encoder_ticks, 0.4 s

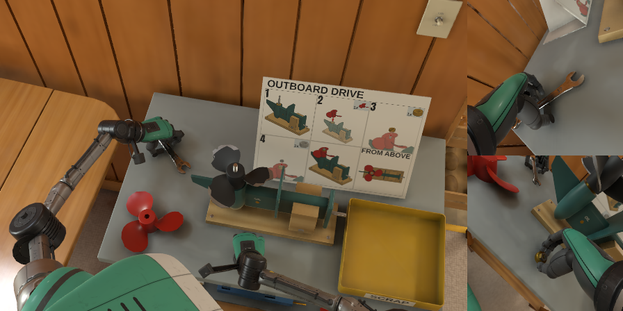R joints 86 37 -104 121 34 -62 72, 417 7 23, 0 0 -100, 88 48 0, 20, tips 14 27 124, 23 63 125, 6 61 125, -10 43 56, -22 42 51. L joints 53 46 -42 61 89 -49 -45, 644 343 1, 12 -9 -99, -82 56 -14, 15, tips 18 -26 106, 17 -68 108, 7 -43 74, -10 -40 66, -22 -39 60. Torso joints 226. Base. Camera -72 -208 1417, 47 22 -86, 42 -91 -1
3024,2466,864,3430,2432,1344,2872,20,14,27,124,23,63,125,6,61,125,-10,43,56,-22,42,51,2646,2577,1576,2738,3061,1495,1541,15,18,-26,106,17,-68,108,7,-43,74,-10,-40,66,-22,-39,60,226,0,0,2048

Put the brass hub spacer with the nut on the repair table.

3012,2464,859,3422,2417,1350,2875,6,16,44,119,22,54,122,6,54,122,-10,43,56,-21,42,51,2646,2577,1576,2738,3061,1495,1541,15,18,-26,107,18,-68,108,7,-43,74,-10,-40,66,-22,-39,59,226,0,0,2048
